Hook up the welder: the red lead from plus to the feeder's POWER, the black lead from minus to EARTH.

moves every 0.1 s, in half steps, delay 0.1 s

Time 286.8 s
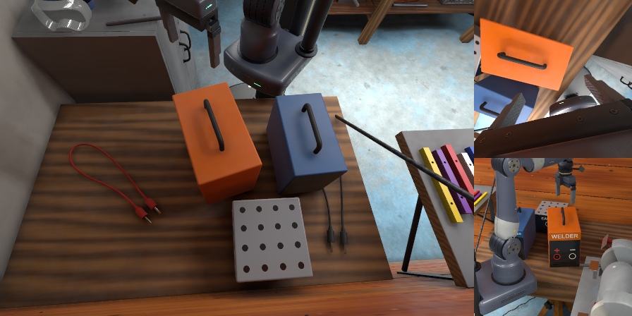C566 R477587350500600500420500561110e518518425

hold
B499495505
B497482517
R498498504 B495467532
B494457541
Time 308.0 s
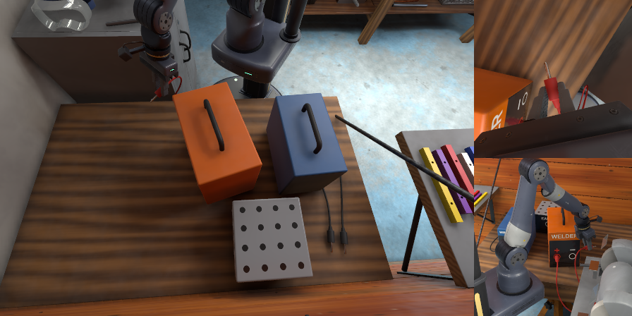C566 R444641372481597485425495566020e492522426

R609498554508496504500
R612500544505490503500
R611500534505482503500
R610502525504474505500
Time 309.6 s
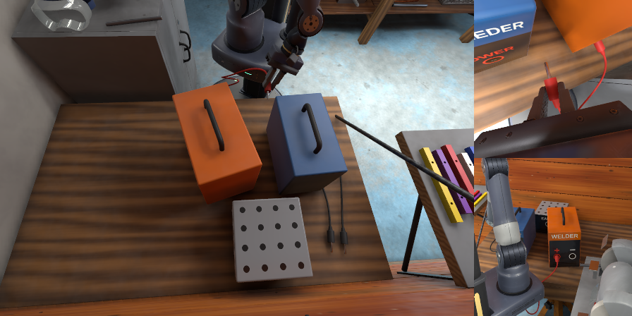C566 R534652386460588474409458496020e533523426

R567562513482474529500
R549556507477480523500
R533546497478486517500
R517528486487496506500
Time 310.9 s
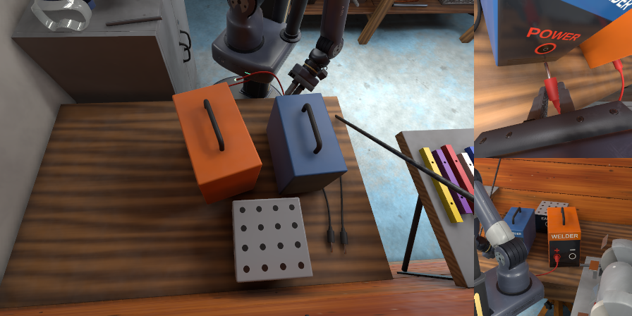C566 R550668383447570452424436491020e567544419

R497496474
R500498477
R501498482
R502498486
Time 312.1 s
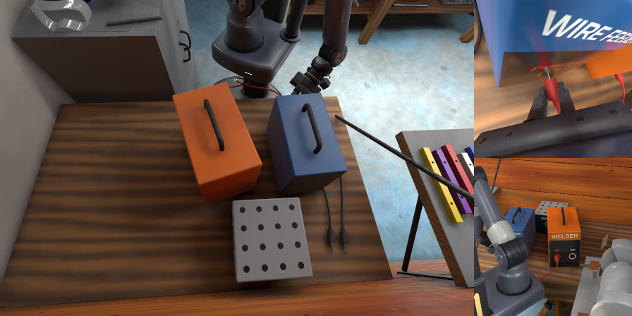C566 R550667373446570453424436491020e564544413

R504500466
R503500475
hold
hold
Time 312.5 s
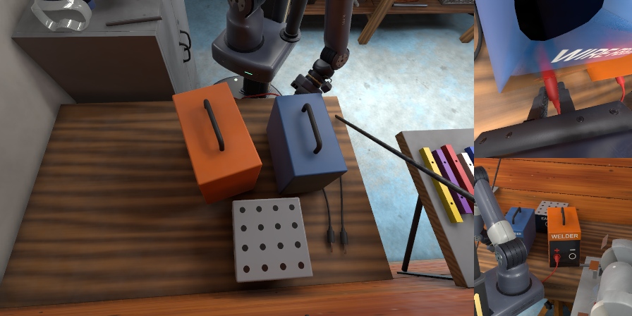C566 R550667370446570454424435491020e563544411

hold
hold
R500500490
R500500500
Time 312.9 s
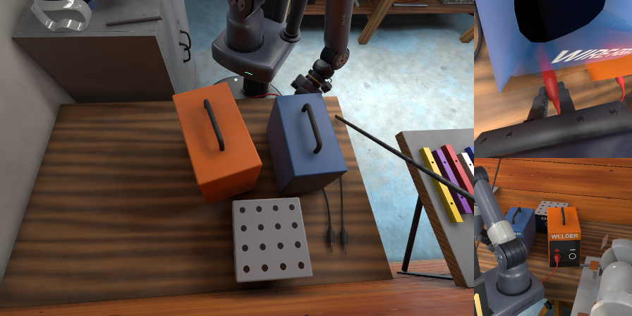C566 R550667370446570454424436491020e563544411

R498500501
hold
hold
hold
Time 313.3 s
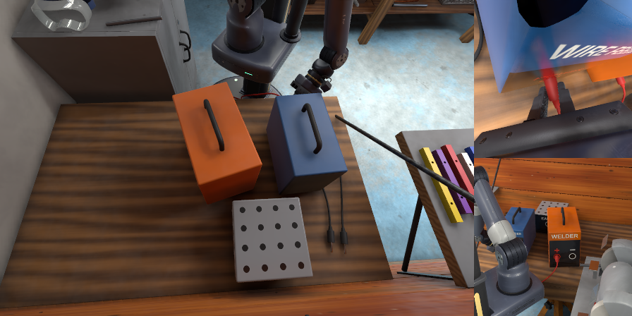C566 R550667370447570452424436491020e563544411

hold
hold
hold
hold
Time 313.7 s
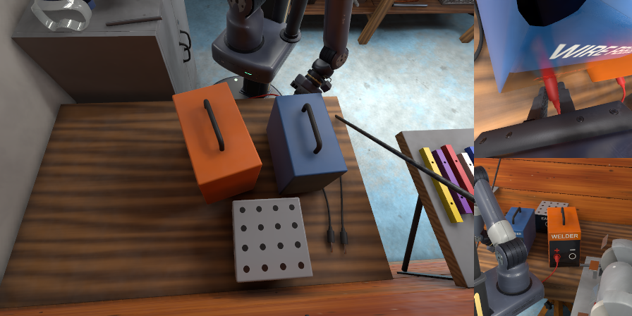C566 R550667370447570452424436491021e563544411

hold
hold
hold
hold
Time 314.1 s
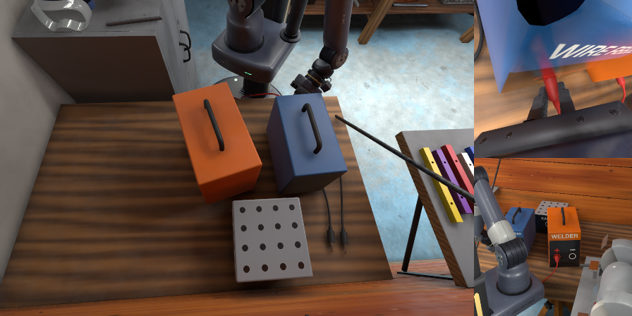C566 R550667370447570452424436491021e563544412

hold
hold
hold
R498500501497500500513
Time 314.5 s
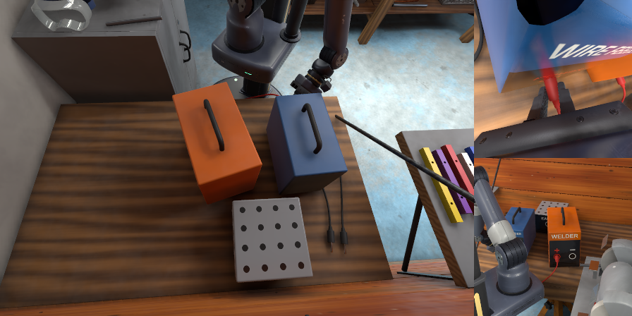C566 R550667370447570452424436491021e563544412

hold
hold
hold
hold
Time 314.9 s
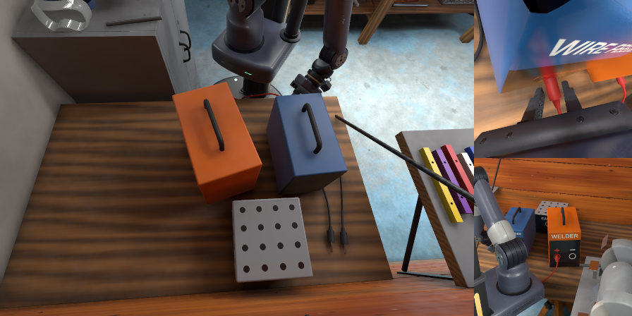C566 R550667370447569452424436491034e564544412

hold
hold
hold
hold
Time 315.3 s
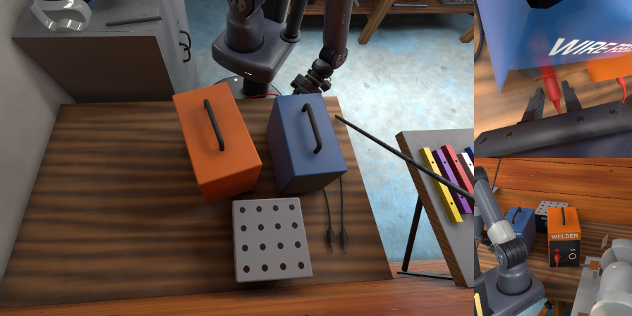C566 R550667370447569451424436491034e564544412

hold
hold
R505492509502502499500
R511480520503504495500
R519456533504506489500
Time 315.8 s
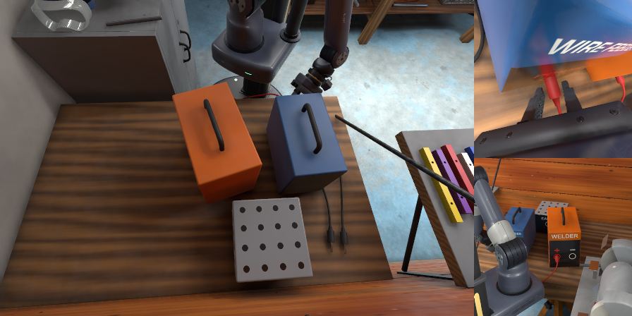C566 R551666371447570452423436492034e564544412

R522434541506510485497
R521416537508514481500
R520402525508518478500
R518398506510518477500
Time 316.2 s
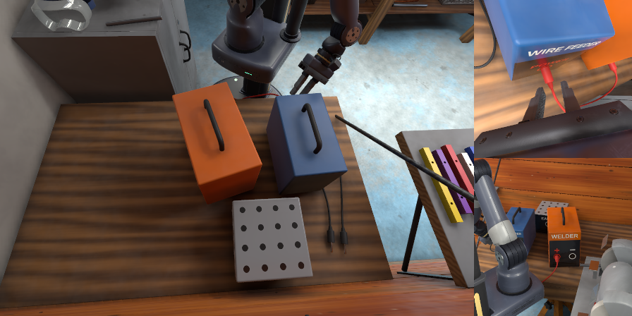C566 R556651379452578460416446496031e553532423

R514400489508518475500
R515404468506518472500
R519416447503516472500
R524436424502512473500
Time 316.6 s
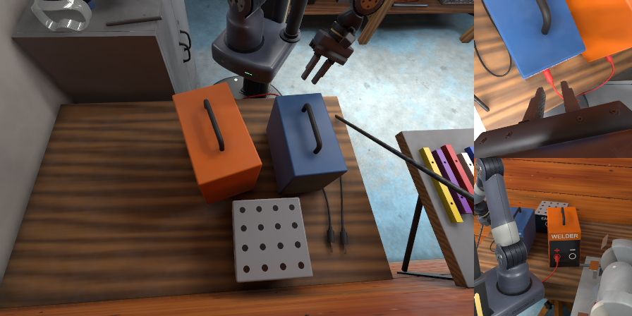C566 R561630374465588469407464505031e533522432

R531456407500510474500
R529474395498506478500
R525486390496504482500
R521492389494502487500
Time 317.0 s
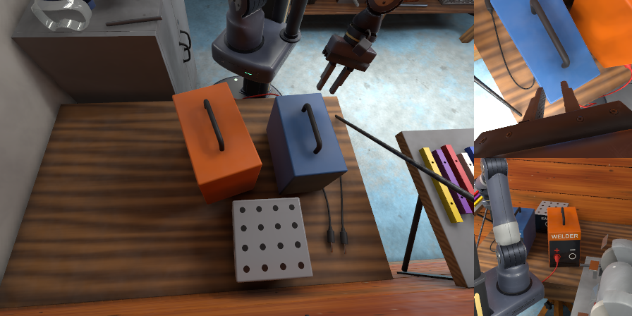C566 R567621354479593471402481511031e530522427

R520494390494500489500
R514492389495498491500
R509492393497498492500
R506492408496498495500
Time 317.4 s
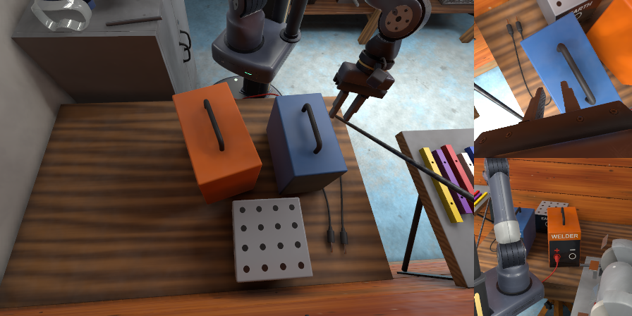C566 R570620329486594469401489512031e535528414

R504492425
R500492449
R500494472499500498500
R500496487
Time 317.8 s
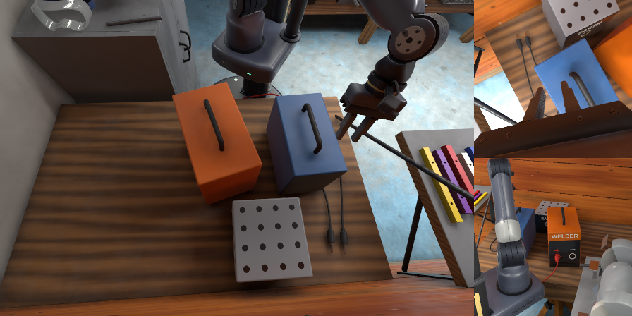C566 R571618315487594468401491511031e538534404

hold
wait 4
R500498503
hold
hold
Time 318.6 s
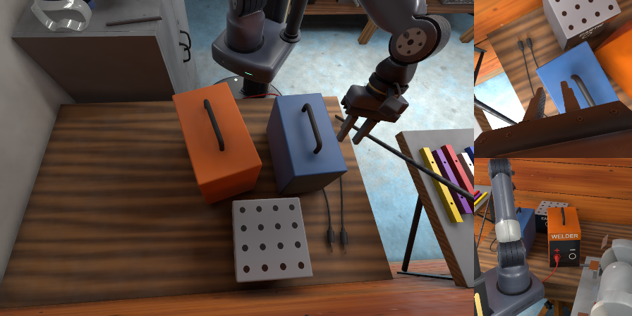C566 R571618314488594467401491511031e538535403

hold
R497498502
R494498502 B500501501
R491498502 B501501503
R490500500 B501501505
R486500498500502500500 B501501506
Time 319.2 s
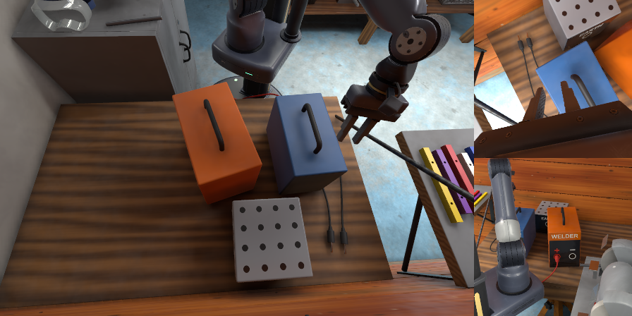C566 R571618314488594467401491511031e538534403

R482498499500504500500 B501501507
R480498501500504500500 B502501509
R477498500499504498500 B502502510
R475498497499504498500 B502502511
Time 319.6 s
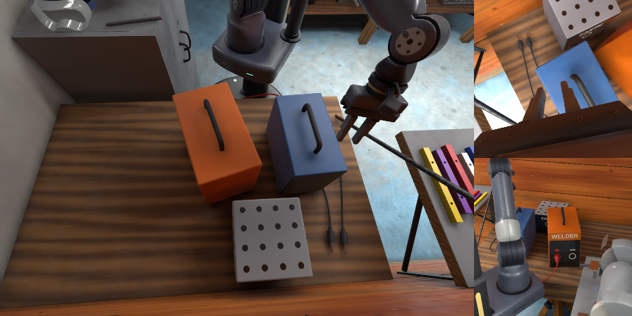C566 R571618314488594467401491511031e538534403

R470498498500506500500 B502503513
R469498499500506500500 B502503514
R466498499500506500500 B503503515
R463500499500506500500 B503503516
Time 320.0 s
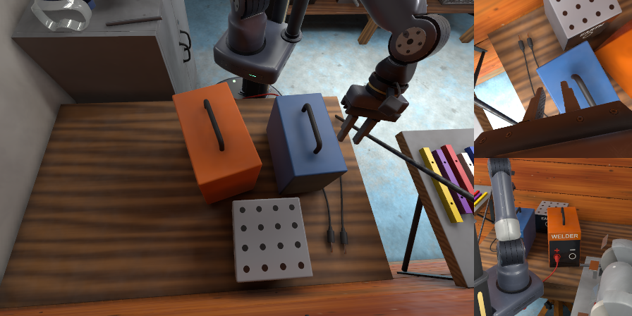C566 R571618314489594467401492511031e538533402

R460500498500506500500 B503503518
R459498497498508501500 B503503519
R456496496498508501500 B504504519
R455498498500508500500 B504504520
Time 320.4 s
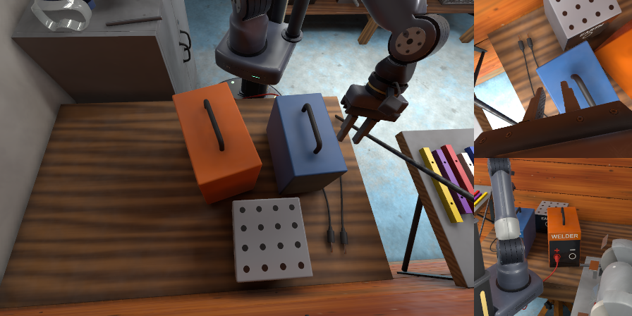C566 R571618314488593467401491511031e538531402

R455500498500508500500 B504504521
R450498499500508500500 B504504522
R449498497500508500500 B504504523
R449500497500510500500 B504504524
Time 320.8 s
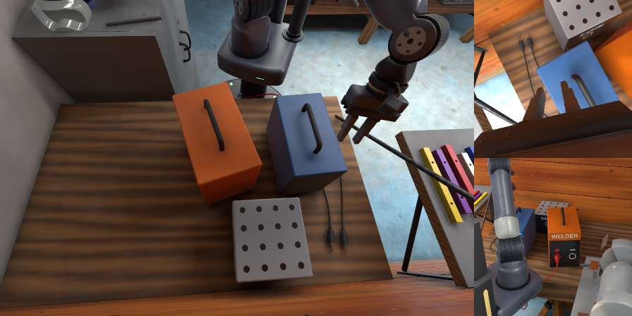C566 R571618314489594467401492510031e539530402

R449500497500510500500 B504505524
R446498497500510500500 B504505524
R445498498500510500500 B505505524
R445498498500510500500 B505504525
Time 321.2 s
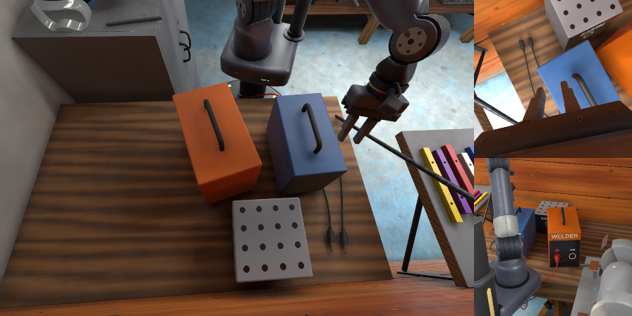C566 R572618314489594467401492511031e540528401

R446498497501510502500 B504504525
R445498495500510500500 B504505525
R445500495500510500500 B504505525
R445500495500510500500 B505505525
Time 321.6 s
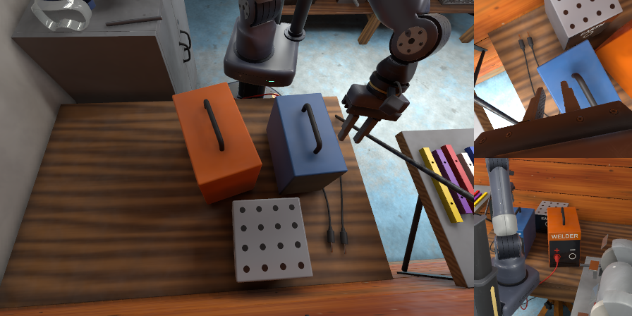C566 R572618314489594467401492511031e540527401

R446498497498508501500 B505505524
R448498498498508501500 B504504523
R448498498500510500500 B504504524
R446498497500510500500 B504504524
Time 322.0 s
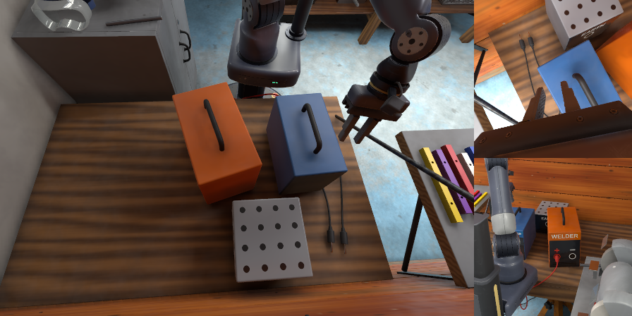C566 R572618315488594467401491510031e542525401

R449498494500510500500 B504505523
R451498496500508500500 B504505522
R453500496500508500500 B504504521
R455500498500508500500 B504503521
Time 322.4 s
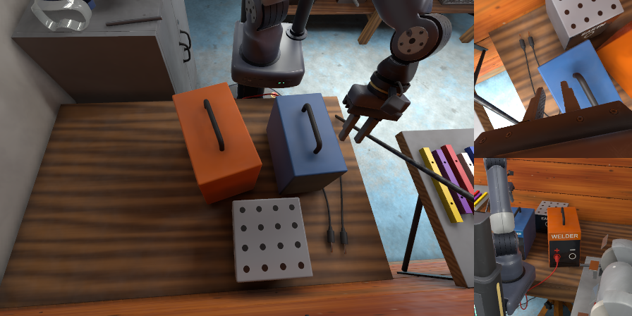C566 R573618314489594467401492510031e543524401

R455498498500508500500 B504504520
R458498498500508500500 B503504519
R462498497500508500500 B503503518
R463498499500506500500 B503503517
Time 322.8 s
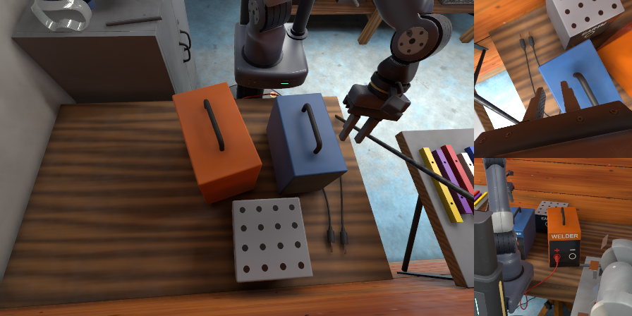C566 R573618315489594467401492510031e544523401

R465500497500506500500 B503503515
R469500496500506500500 B503503514
R472498497500504500500 B502502513
R473498498500504500500 B502502512
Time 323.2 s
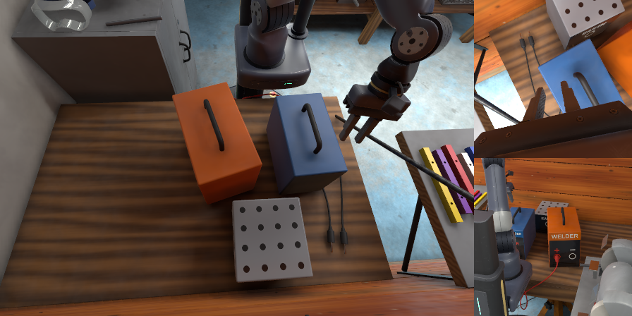C566 R573618315489594467401492510031e545523401

R476498499498504501500 B502502510
R480498498498504501500 B502502509
R484500500500504500500 B501501508
R486500501 B501501506
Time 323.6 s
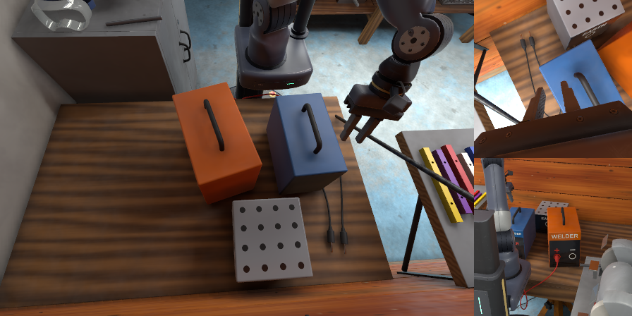C566 R574618315489593466401491509031e546522401

R487500500 B501501505
R492498499
R496498501500502500500 B500500502
hold
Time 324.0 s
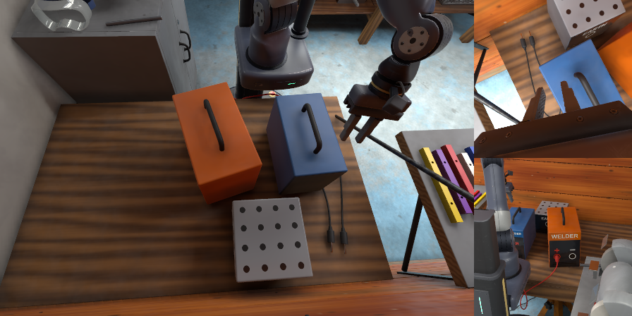C566 R573618315489594467401491509031e546522401

hold
hold
R500504487
R502512470
R506526444
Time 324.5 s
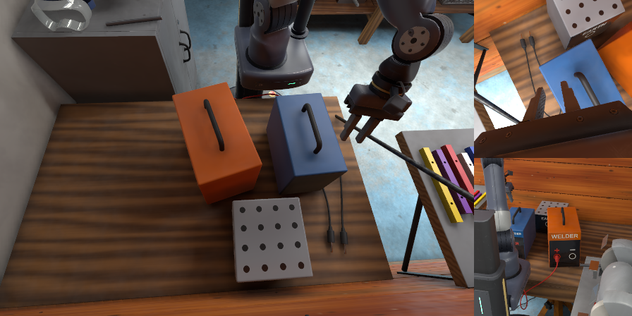C566 R574618314489594467401491510031e546522400

R509536421
R512546409
R516554405
R518562407500502500500
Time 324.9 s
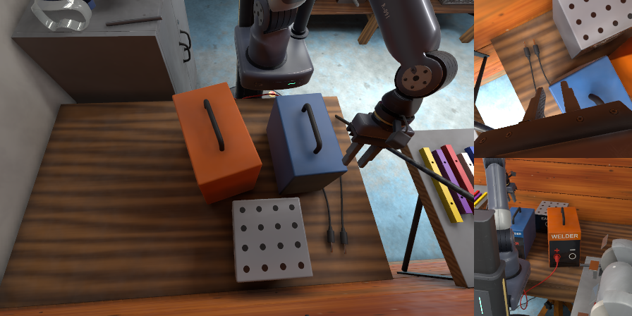C566 R576626298489594467401491510031e551530386

R520568413
R519576418
R516582424
R512588429
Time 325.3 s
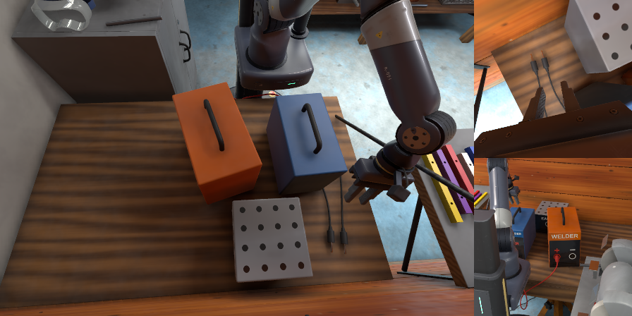C566 R580641279488594468401491510031e558545367

R509590437
R504582456
R500572474
R498550488
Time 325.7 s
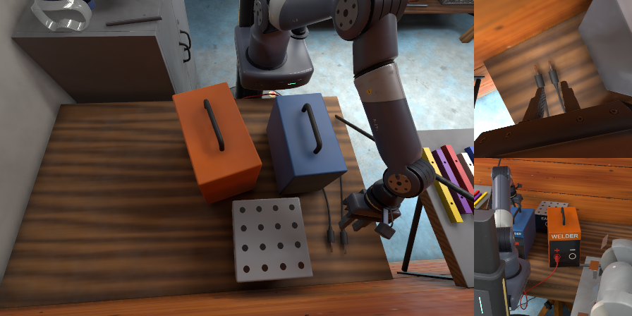C566 R582661266488594468401491511031e562564354

R498530497
R497514500
hold
R498498501
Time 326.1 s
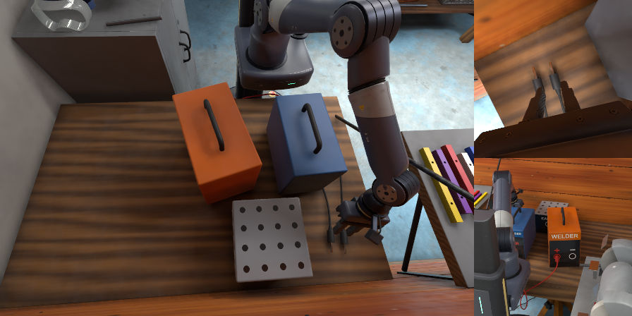C566 R582669264488594467401491510031e562569351

hold
R498500501
R496510498
R493524495
R489540493
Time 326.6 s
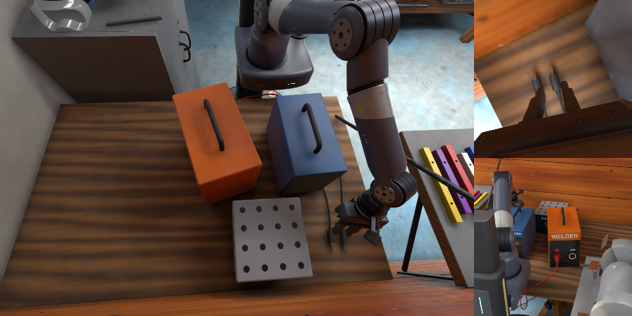C566 R581671264488594467401491510031e562570351

R489548493
R492546496
R494536499
R497524500
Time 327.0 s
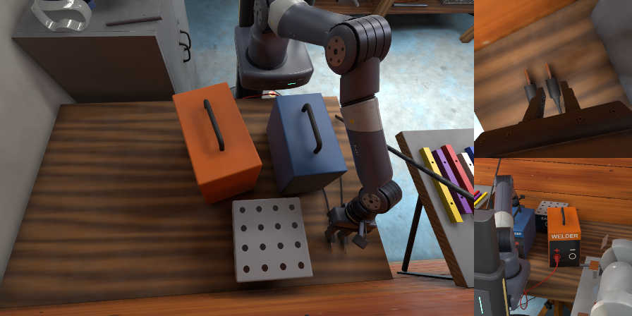C566 R579680262488594467401491511031e562576348

R498516501
R498506501
hold
hold
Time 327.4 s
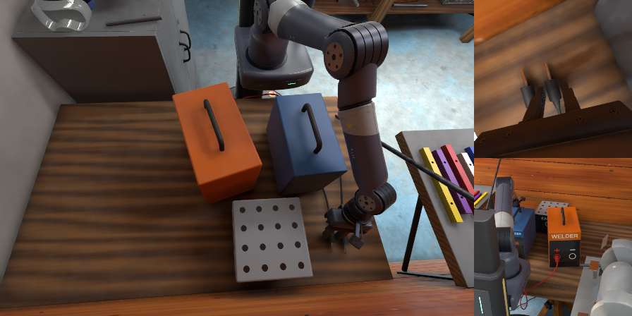C566 R579684262488594467401491510031e562579347

R498498501500500500470
hold
hold
hold
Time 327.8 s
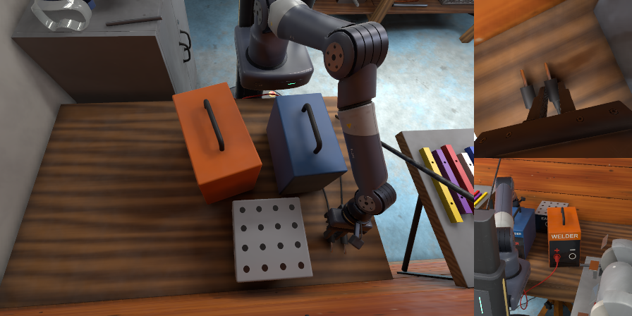C566 R579684262488594467401491510021e562579347

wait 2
R498488501499502498500
R497476502499504496500
R492456503499506493500
R487440503498508491500
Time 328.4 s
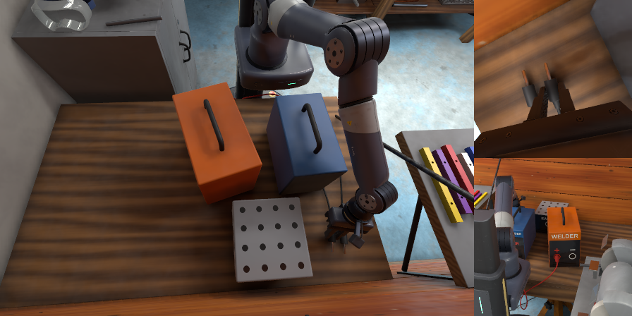C566 R579681262489594467401493512021e562577347

R477422506498512491500
R466410509499512493500
R454404513501512494500
R447410517500512497500
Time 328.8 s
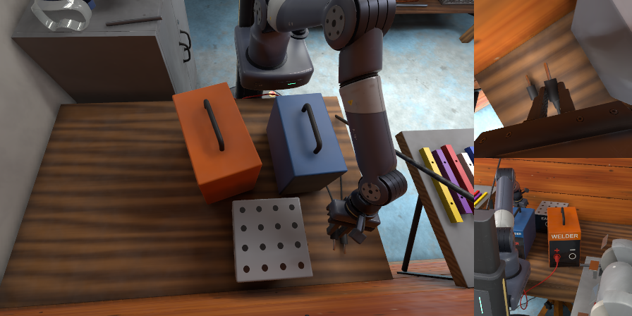C566 R573663264492594467402499520021e557565352

R436418513497514500500
R428428503494518502500
R419446488491524505500
R413460474486528508500
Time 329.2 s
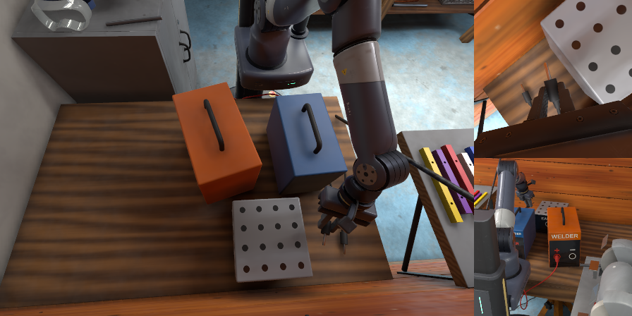C566 R559647265488593465405500532021e550552358

R407478464483532511500
R405486458480534513500
R414490472483526511500
R427490495488514507500
